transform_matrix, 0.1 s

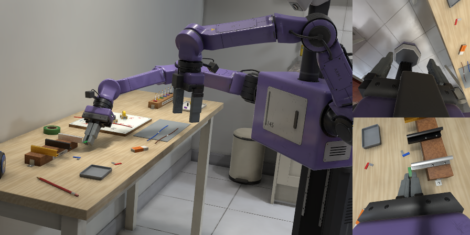R 661 -348 832, 48 47 -74, 70 -71 1, 7. L 489 4 1011, 0 0 -100, 0 -100 0, 94. Camera 1177 1253 1353, -45 -86 -24, -89 45 8
right matrix: 0.527 0.701 0.481 0.661 0.523 -0.713 0.467 -0.348 0.670 0.005 -0.742 0.832; gripper: 0.007
left matrix: 1.000 0.000 0.000 0.489 0.000 -1.000 0.000 0.004 0.000 0.000 -1.000 1.011; gripper: 0.094

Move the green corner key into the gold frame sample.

right matrix: 0.526 0.704 0.478 0.654 0.525 -0.710 0.469 -0.341 0.669 0.004 -0.743 0.832; gripper: 0.000
left matrix: 1.000 -0.001 0.000 0.489 -0.001 -1.000 0.000 0.004 0.000 0.000 -1.000 1.011
